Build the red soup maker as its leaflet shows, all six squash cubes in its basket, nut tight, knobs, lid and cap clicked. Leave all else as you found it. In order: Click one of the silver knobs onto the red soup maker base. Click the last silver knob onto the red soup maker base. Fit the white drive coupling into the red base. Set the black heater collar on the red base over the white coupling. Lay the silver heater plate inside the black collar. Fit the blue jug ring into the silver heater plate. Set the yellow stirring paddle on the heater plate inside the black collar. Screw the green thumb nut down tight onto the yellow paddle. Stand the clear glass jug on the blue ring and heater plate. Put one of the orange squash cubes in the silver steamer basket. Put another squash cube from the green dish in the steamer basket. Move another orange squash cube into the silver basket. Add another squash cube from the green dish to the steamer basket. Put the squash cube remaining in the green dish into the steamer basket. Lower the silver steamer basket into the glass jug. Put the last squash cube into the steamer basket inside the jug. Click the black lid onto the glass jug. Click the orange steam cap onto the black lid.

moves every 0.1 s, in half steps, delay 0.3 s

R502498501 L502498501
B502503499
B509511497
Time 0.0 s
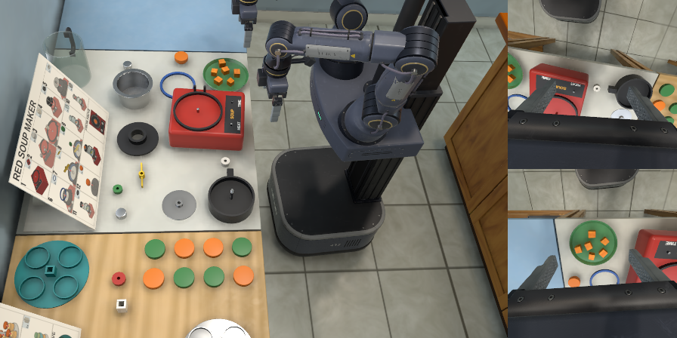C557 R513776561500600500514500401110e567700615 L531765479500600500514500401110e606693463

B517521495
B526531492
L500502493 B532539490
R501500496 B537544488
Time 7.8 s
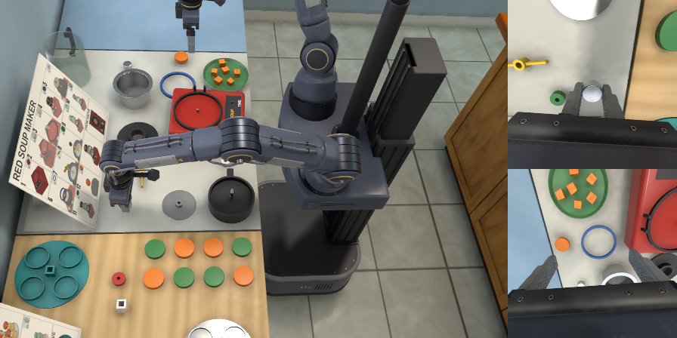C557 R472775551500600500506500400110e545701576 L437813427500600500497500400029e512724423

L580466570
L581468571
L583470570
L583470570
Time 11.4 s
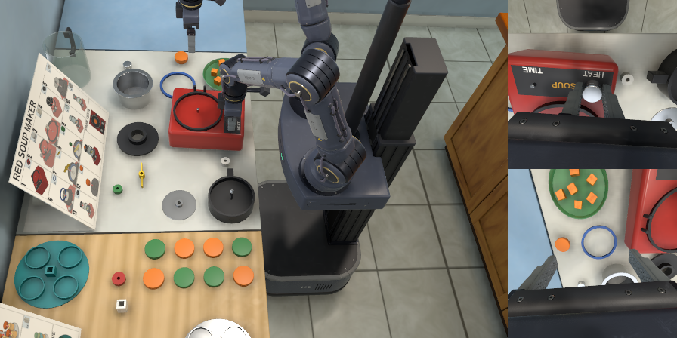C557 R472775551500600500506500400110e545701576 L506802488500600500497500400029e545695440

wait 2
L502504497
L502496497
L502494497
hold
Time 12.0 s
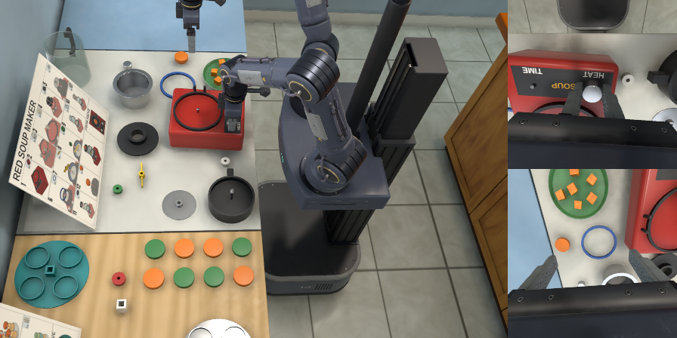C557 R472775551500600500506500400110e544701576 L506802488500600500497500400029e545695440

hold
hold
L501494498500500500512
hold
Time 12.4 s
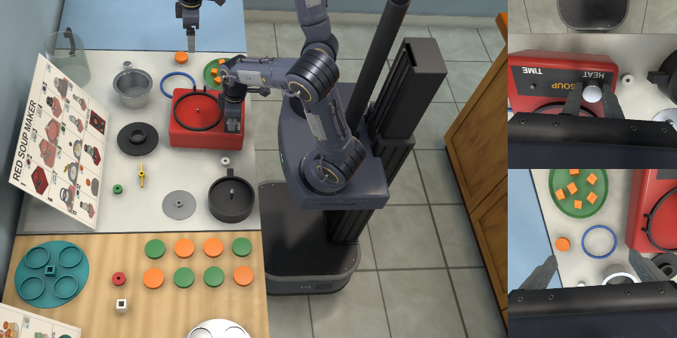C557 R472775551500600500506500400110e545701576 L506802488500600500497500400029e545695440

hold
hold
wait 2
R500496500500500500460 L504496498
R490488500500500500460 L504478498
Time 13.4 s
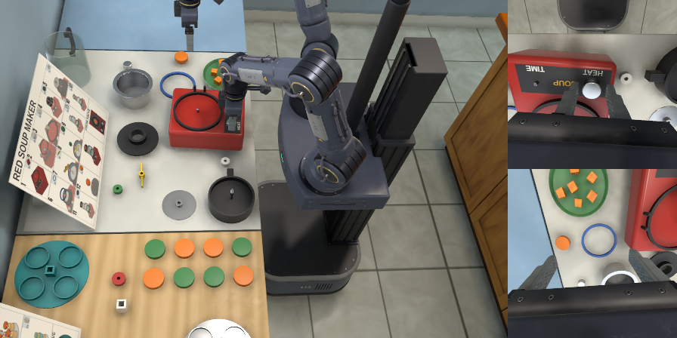C557 R470774551500600500506500400110e544701576 L506798488500600500497500400041e547695439

R413544519501496508465 L431462445
R413550522500496510500 L425476441
R412554521500496510500 L421486438
R416554519500496510500 L428502443
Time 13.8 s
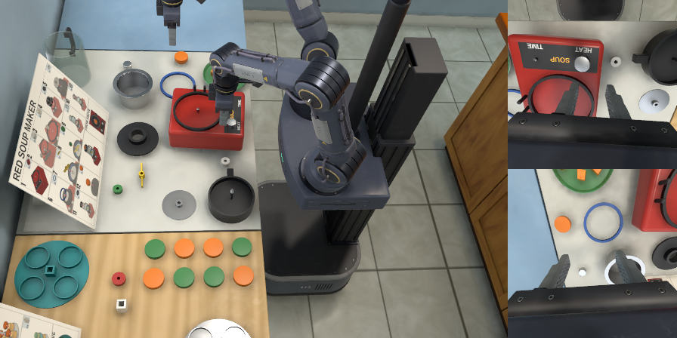C557 R452779555496600500508500400056e529709577 L495786480500600501497501400041e549694433

R416556519499496512500 L437518450499500502500
R418560519499496512500 L461528468
R420564520500496510500 L480530483
R430564517501496508500 L495518494
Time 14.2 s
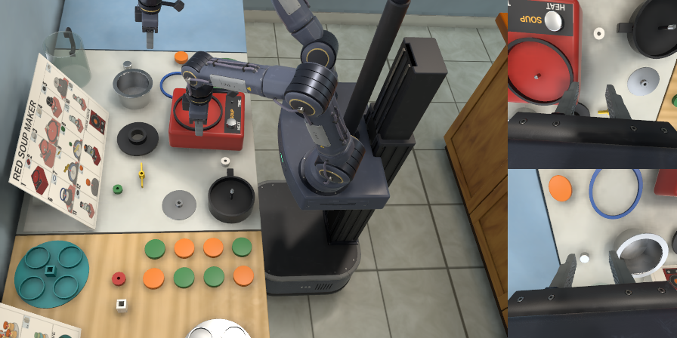C557 R436790559491600499511500401050e519718576 L481785469501600500497501400041e544696432

R442564514500496507500
R461556508 L503500500
R481542506
R494520501500500503500
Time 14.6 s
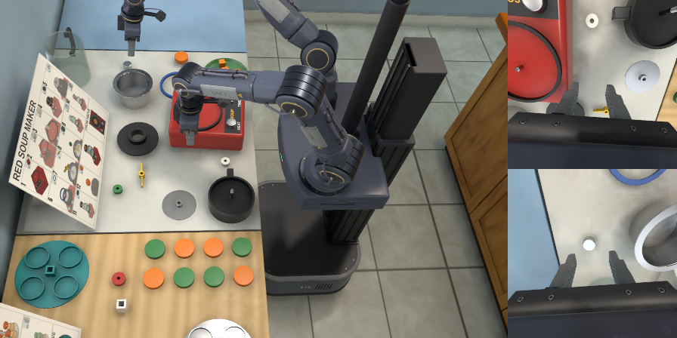C557 R419804563485599498514500401050e506732574 L477790466500600500497500400041e540698432

hold
hold
hold
R503516500
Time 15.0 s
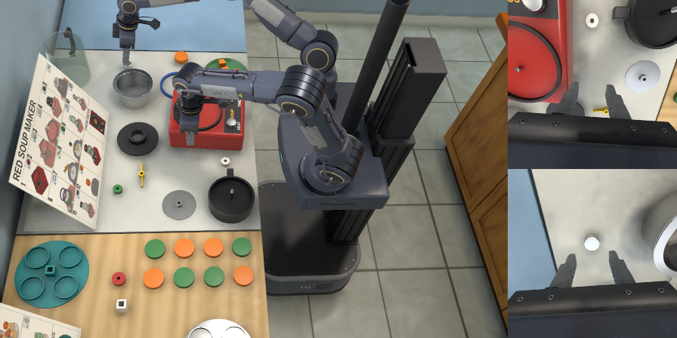C557 R415812564483599497515500401050e502739573 L477790466500600500497500400041e540698432

R503534500
R503542500e492524507
R504540498e492524507
R502536497
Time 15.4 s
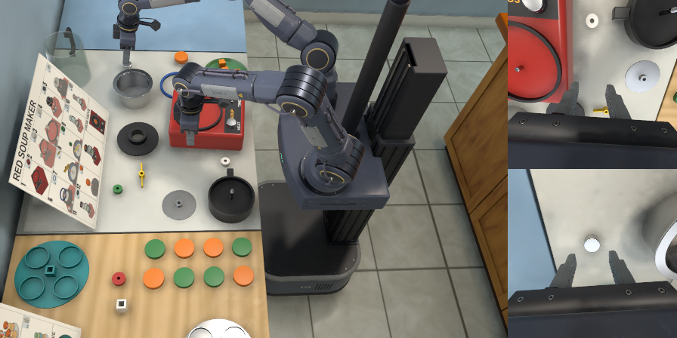C557 R415814564483599497515500401050e502740573 L477790466500600500497500400041e540698432

R501528498
R503516500
R503504500
hold
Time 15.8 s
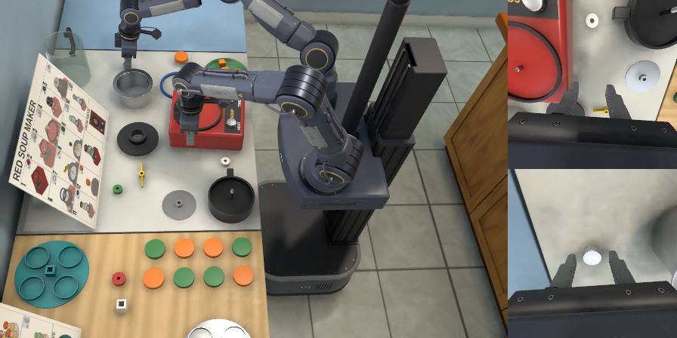C557 R415823564483599497514500401050e500744575 L477790466500600500497500400041e540698432

R501496498500500500460
R501498498500500500460
R503498500500500500460
hold
hold
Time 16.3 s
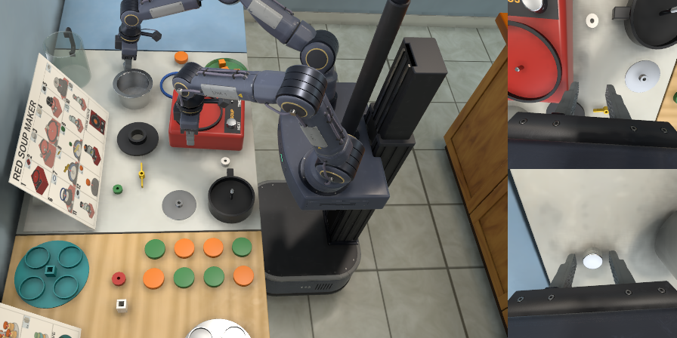C557 R415824564483599497514500401050e500745575 L477790466500600500497500400041e540698432

R501498498500500500466
hold
hold
hold
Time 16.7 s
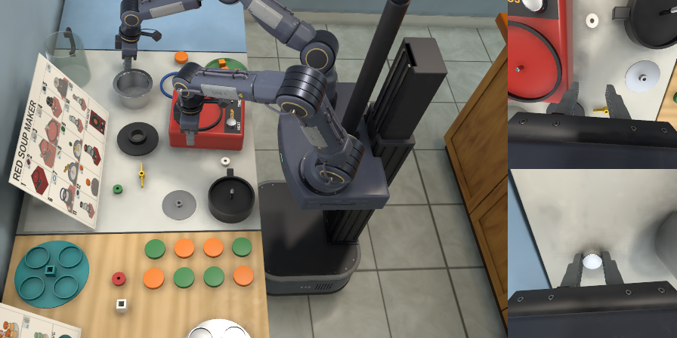C557 R415824564483599497514500401029e500745575 L477790466500600500497500400041e540698432

hold
R504474498
R505448496
R514422491
R530412483
R549412472
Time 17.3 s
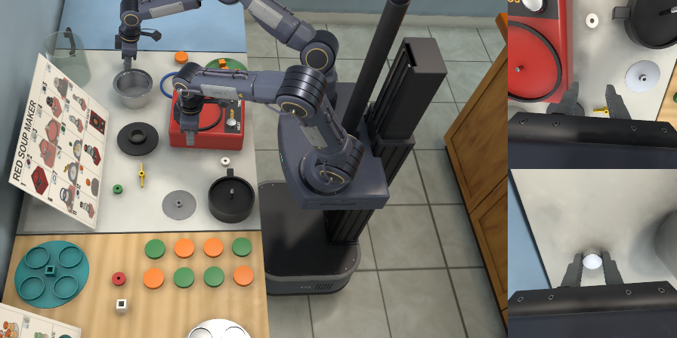C557 R415821564483599497514500401029e501742574 L477790466500600500497500400041e540698432

R564422461
R578436453500500500500
R583450450e558436506
R587462448e558444506
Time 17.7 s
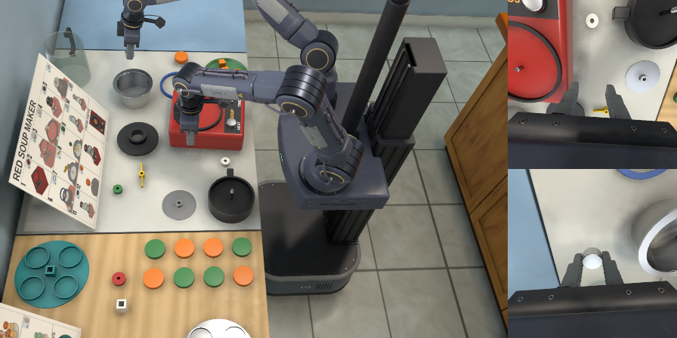C557 R421805561483598497514500401029e507732575 L477790466500600500497500400041e540698432

R591470446
R592476444
R595482444
R595486444
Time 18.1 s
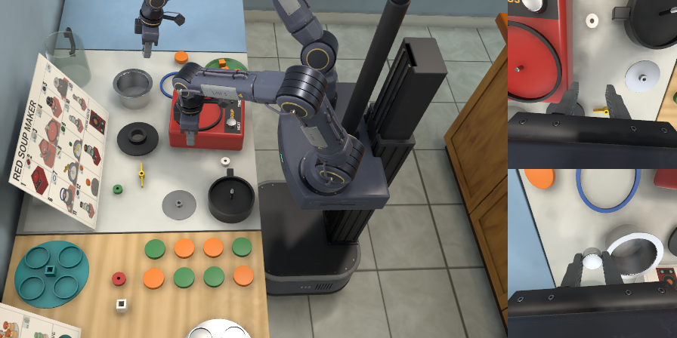C557 R440793549482598498514500401029e524713576 L477790466500600500497500400041e539699432

R593490443
R596492442
R595492444
R592494444
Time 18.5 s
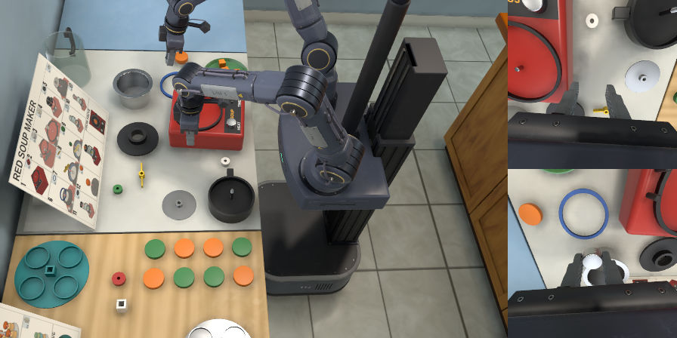C557 R457790539482598498514500401029e533706575 L477790466500600500497500400041e539699432

R592498444
R595500444
R595504444
R590510447
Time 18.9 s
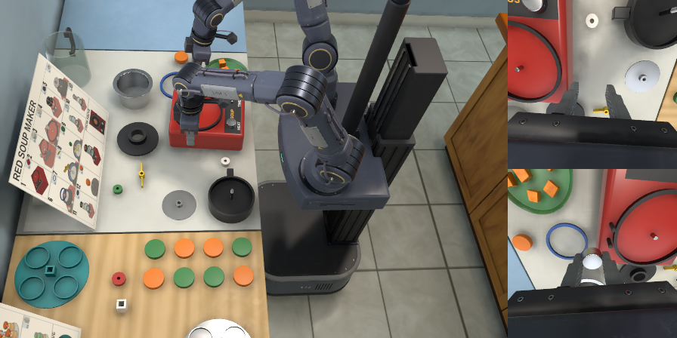C557 R480789526482598498514500401029e547698571 L477790466500600500497500400041e539699432

R582518451
R558524466
R533526480
R514518491
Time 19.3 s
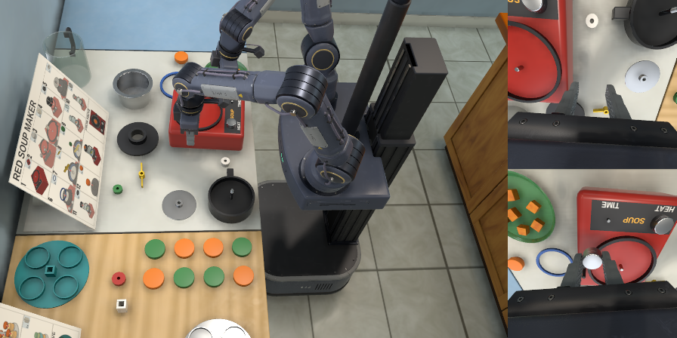C557 R497790516482598498514500401029e553696570 L477790466500600500497500400041e539699432

hold
hold
hold
R503510500e485506504
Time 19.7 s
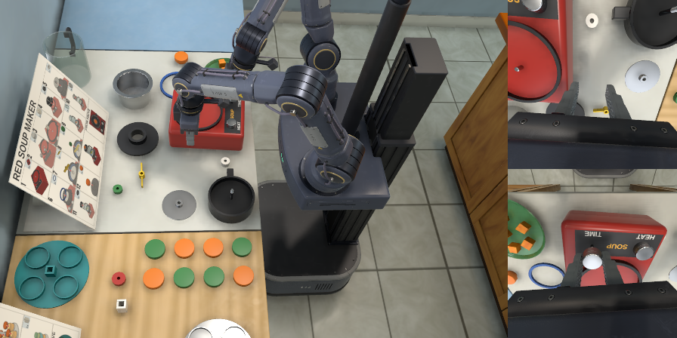C557 R505795511483598497514500401029e551695568 L477790466500600500497500400041e539699432

R503524500
R502526501
R501516498
R503508500
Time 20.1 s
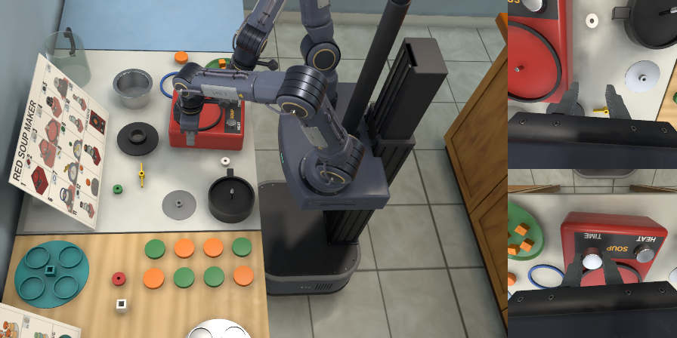C557 R506797511483598497514500401029e550696568 L477790466500600500497500400041e539699432

hold
hold
hold
R503504500
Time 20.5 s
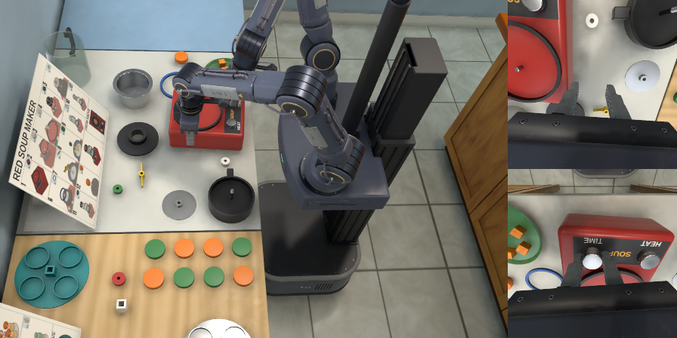C557 R506800511483598497515500401029e547697568 L477790466500600500497500400041e539699432

R503510500
R503514500
R503514500
hold
hold
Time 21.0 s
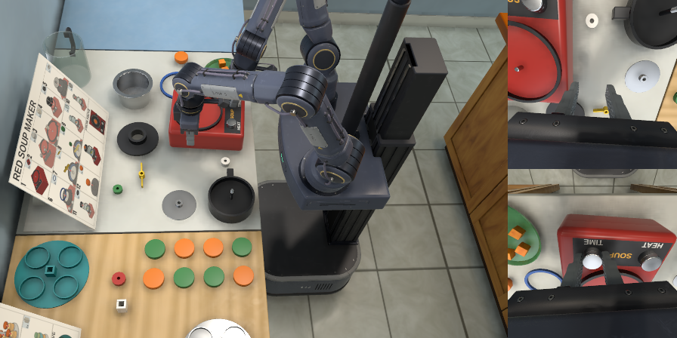C557 R506801511482598497515500401029e546697568 L477790466500600500497500400041e539699432

R503502500
R503494500
R503492500
hold
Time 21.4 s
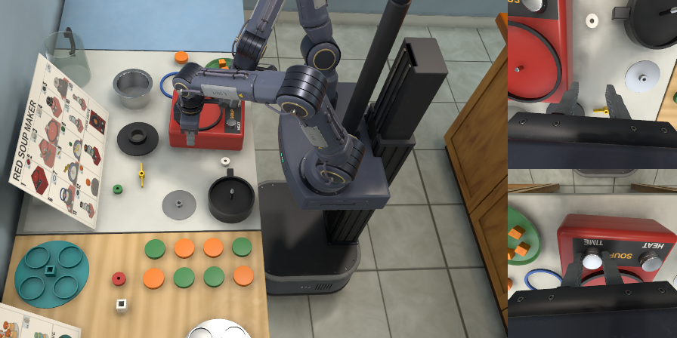C557 R505802511482598497515500401029e546697567 L477790466500600500497500400041e539699432

hold
hold
R503492500500500500512
hold
hold
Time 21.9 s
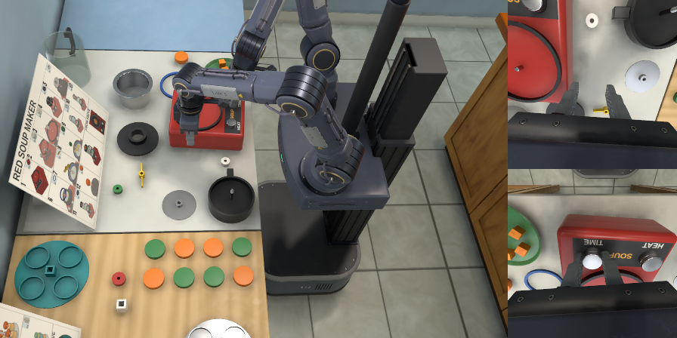C557 R505802511483598497515500401029e546697567 L477790466500600500497500400041e540699432

hold
R503496500 L503496500500504500507
R503478500 L507482500501518506500
R500456503 L517468500503534512500
R488442519501500498500 L536474502506556519500
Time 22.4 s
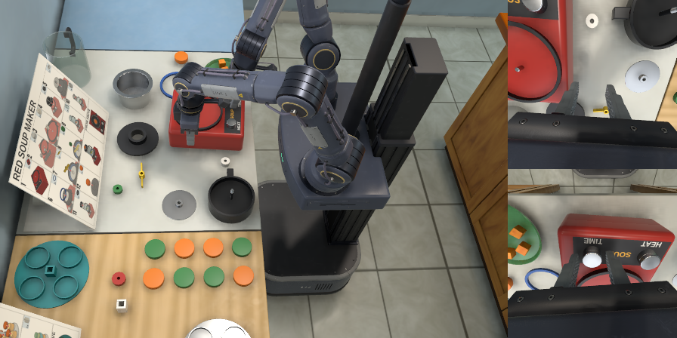C557 R506800511483598497515500401041e546697568 L477790466500600500497500400041e539698432

R471442538501500496500 L552492504508572523500
R453452560500500493500 L559510505512584524500
R440466573502500491500 L561524506518586523500
R435478579503500490500 L564542508520580520500
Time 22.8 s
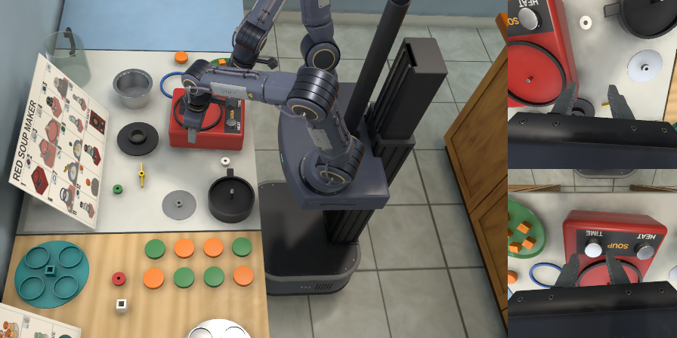C557 R504793512483599498515500401041e553695569 L481786466492600503473501404048e546696427

R432486584503500490500 L567560508518570516500
R435492583503500490500 L554576505511542508500
R435498583503500490500 L539586502
R437508580502500491500 L524574501
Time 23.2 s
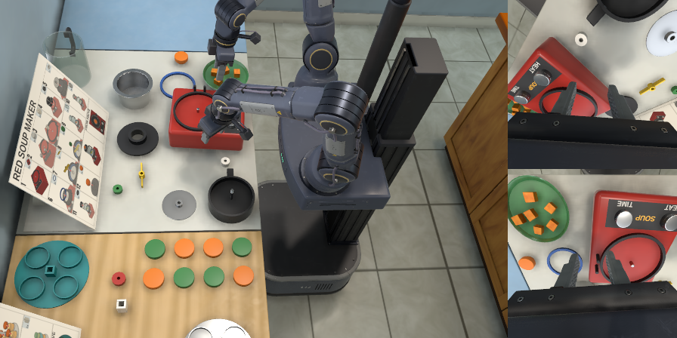C557 R492785527490599498515500401041e555696572 L493791468483596523422501437048e559694417

R445520569502500494500 L513550500
R464528548502500497500 L506526499
R482532524501502498500
R495520506
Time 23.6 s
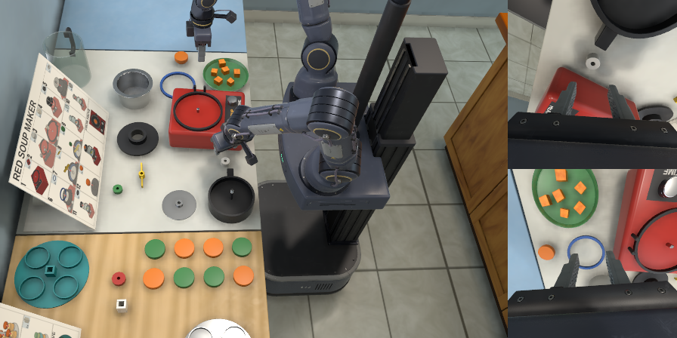C557 R476785546498600499515499401041e544701576 L502809469484594531412500453048e551697416

L503498500
hold
hold
L501518498
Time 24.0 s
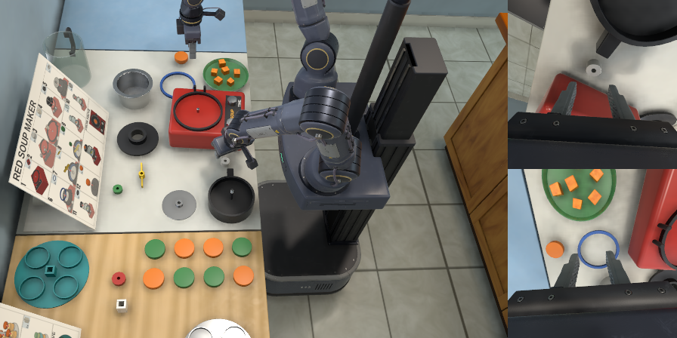C557 R472790551500600500514500401041e540703577 L502811469484594530412500453048e550697417

L501536498
L501544498
L501540498
L503538500
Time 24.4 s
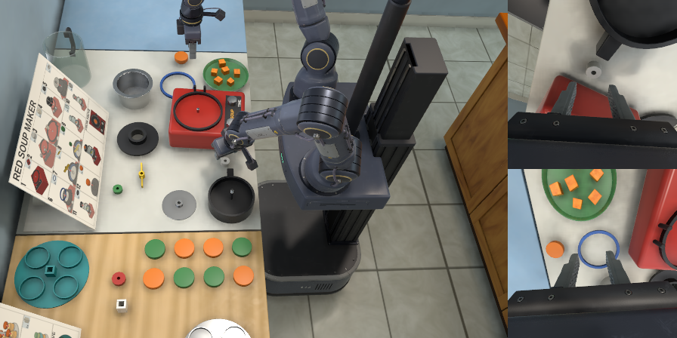C557 R472790551500600500514500401041e540703577 L502815469484594530412500453048e547698418

L503530500
L503518500
hold
hold
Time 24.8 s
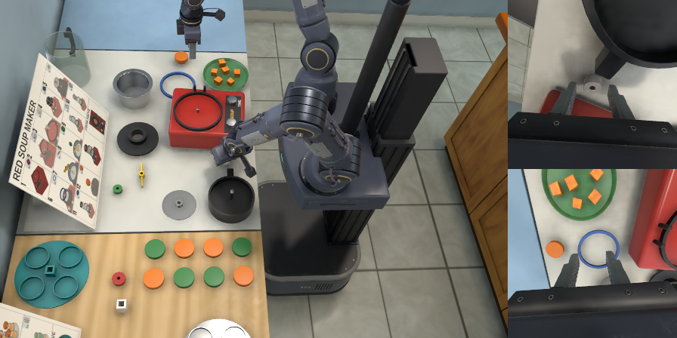C557 R472790551500600500514500401041e541703577 L502823469484594530412500453048e540701420

L500498500500500500460
L500498500500500500460
L501498498500500500460
hold
L503500500499500502460
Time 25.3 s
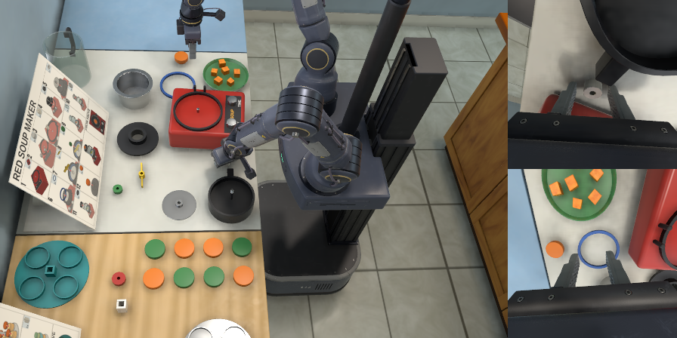C557 R472790551500600500514500401041e541703577 L502824469484594530412500453048e538702421

hold
L502500501500500500500
hold
hold
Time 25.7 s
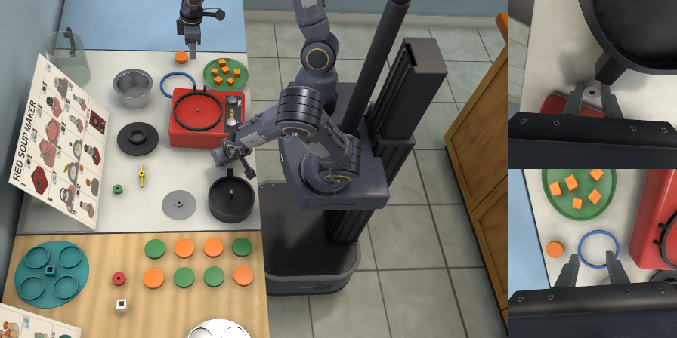C557 R472790551500600500514500401041e541703577 L502824469484594530412500453027e538701421

hold
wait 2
L501478498
L501452498
L500424503
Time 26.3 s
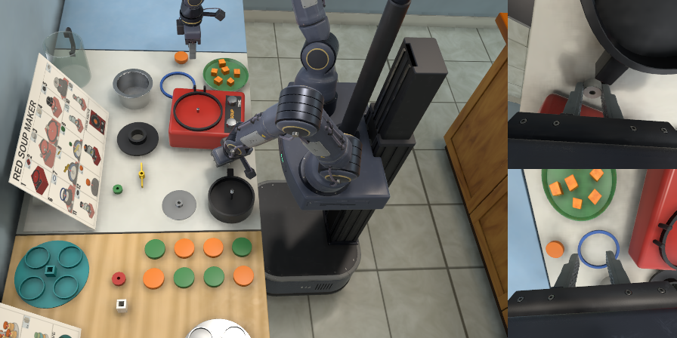C557 R472790551500600500514500401041e540703577 L502824469484594530412500453027e538702421

L498408506
L496400509
L491398516
L484404528
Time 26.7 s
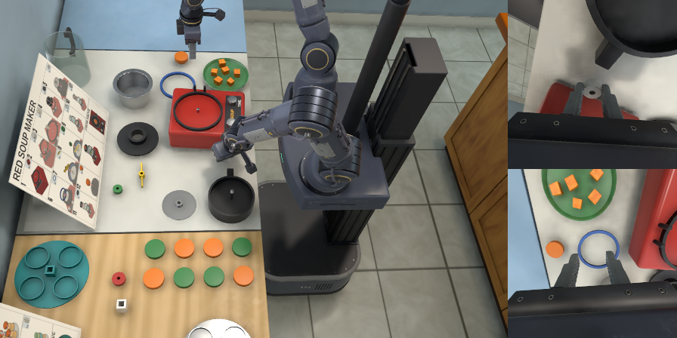C557 R472790551500600500514500401041e541703577 L502815469484594530412500452027e547698418

L474410541
L462430557
L450454573
L444486581
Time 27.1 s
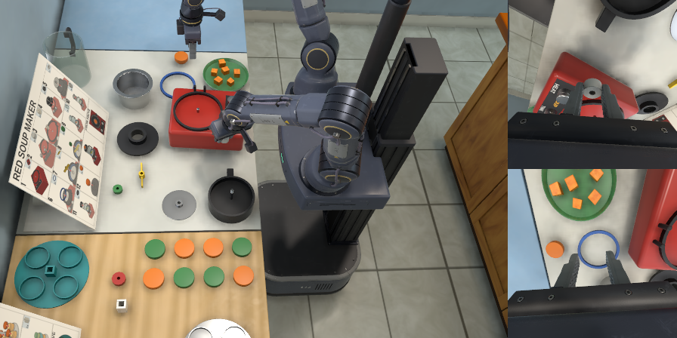C557 R472790551500600500514500401041e540703577 L499791473484594530412500453027e561694416

L443508582
L448528576
L456540565
L473542542
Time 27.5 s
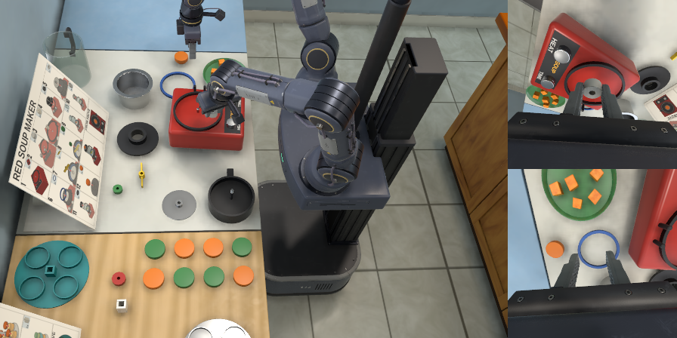C557 R472790551500600500514500401041e540703577 L489783486484594530412500453027e552695421

L487536520
L498522506
hold
L502500497
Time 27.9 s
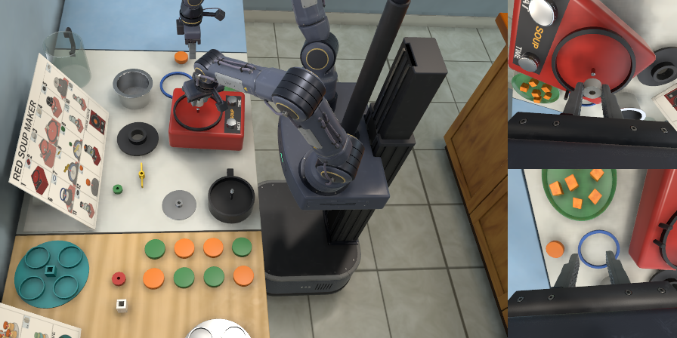C557 R472790551500600500514500401041e541703577 L480791500484594530412500453027e537700432

hold
hold
hold
L502510497
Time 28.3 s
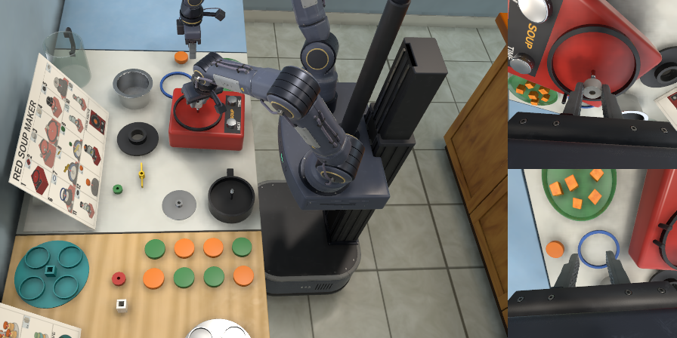C557 R472790551500600500514500401041e541703577 L479794501484594530412500453027e535701433

L502522497
L502526497
L503518500
L503508500
L503504500
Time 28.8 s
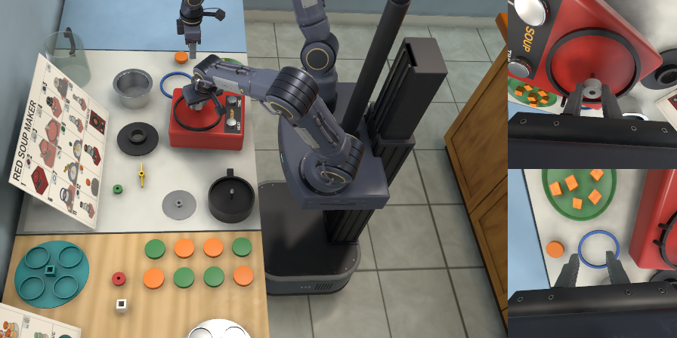C557 R472790551500600500514500401041e541703577 L479797500484594530412500453027e534702433

hold
hold
L501506498
L501512498
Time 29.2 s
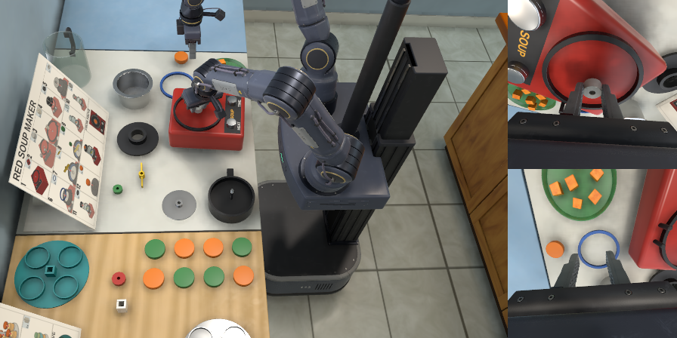C557 R472790551500600500514500401041e541703577 L479799501484594530412500453027e533702434

L501514498
L503510500
hold
hold
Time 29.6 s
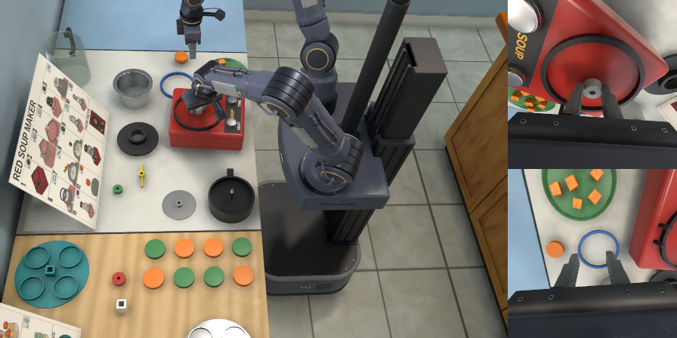C557 R472790551500600500514500401041e541703577 L479801501484594530412500453027e532702434

L501502498500500500512
hold
hold
L503500500
L503494500
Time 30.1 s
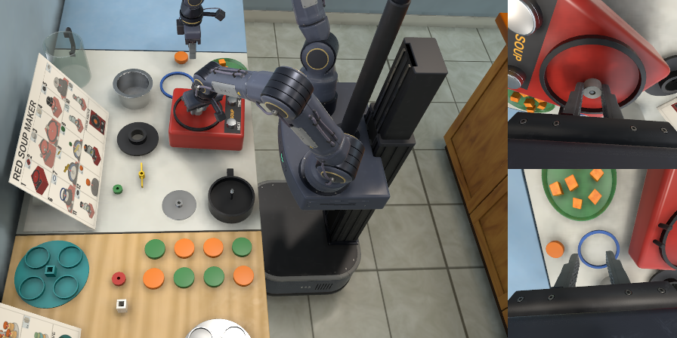C557 R472790551500600500514500401041e541703577 L479801501484594530412500453029e532703434

L503476500
L504458495500498500540
L508452479498490499540
L516456459497480498533
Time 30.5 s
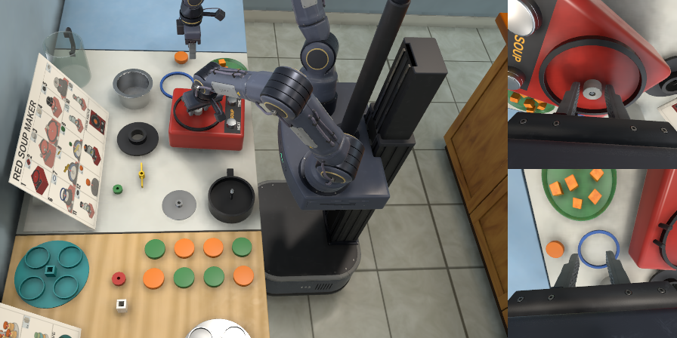C557 R472790551500600500514500401041e541703577 L479801500484594530412500453039e533702434

L528470433494468495500
L535486411490458493500
L540498397489446492500
L541504396488440489500
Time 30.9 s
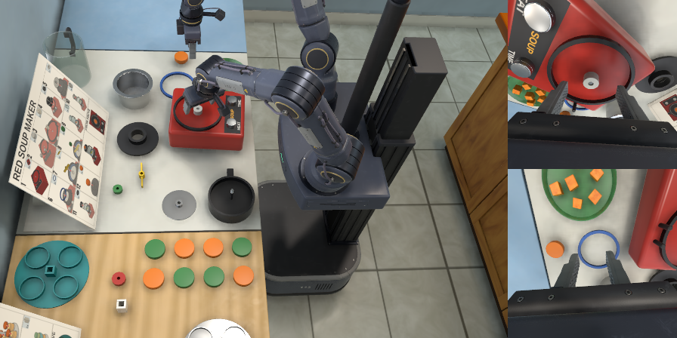C557 R472790551500600500514500401041e541703577 L481793496482594528416500446081e539699431

L543508397491436486500
L543512397492434484500
L543516400494434485500
L543516402495436484500
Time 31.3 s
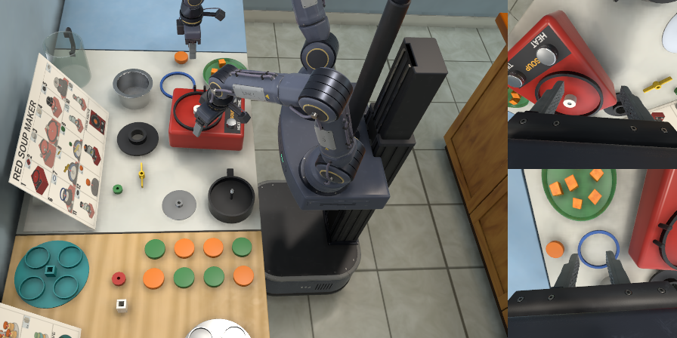C557 R472790551500600500514500401041e541703577 L490792473481597512447500415085e555693425

L543520402498438483500
L542524404499442484500
L542532411500450487500
L534538425500460490500
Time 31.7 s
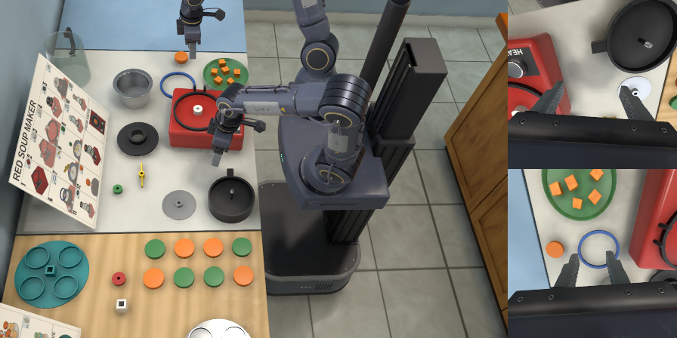C557 R472790551500600500514500401041e540703577 L499795452490599501492501400085e563693420

L523538450500472493500
L514532475501484496500
L507520490
hold
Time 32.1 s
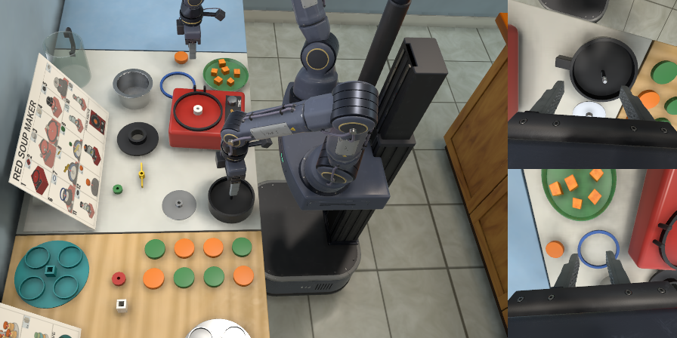C557 R472790551500600500514500401041e540703577 L507803435499600500527501404085e564693417

hold
hold
hold
hold
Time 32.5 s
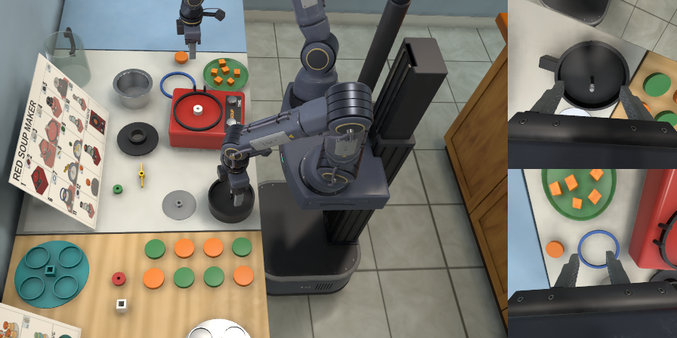C557 R472790551500600500514500401041e540703577 L508806433500600500531500405085e562693418

L502498501
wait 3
L500516500
L500532500
L500540500
L502538501
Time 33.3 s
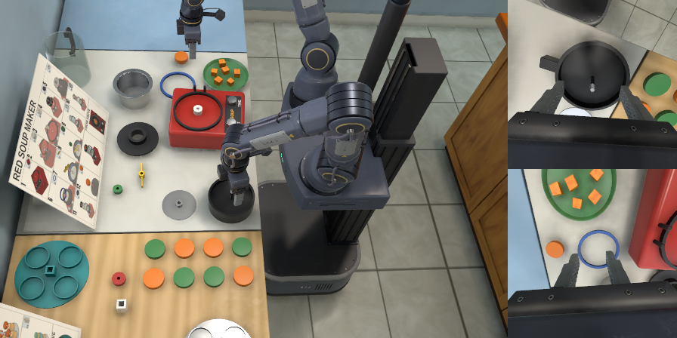C557 R472790551500600500514500401041e540703577 L507807433500600500531500405085e561693418

L503534500
L503526500500500500520
L503516500
hold
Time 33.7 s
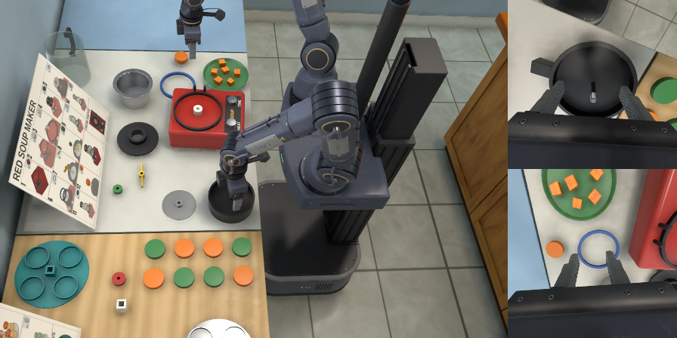C557 R472790551500600500514500401041e540703577 L507815433500600500531500405085e555695419

hold
hold
hold
hold
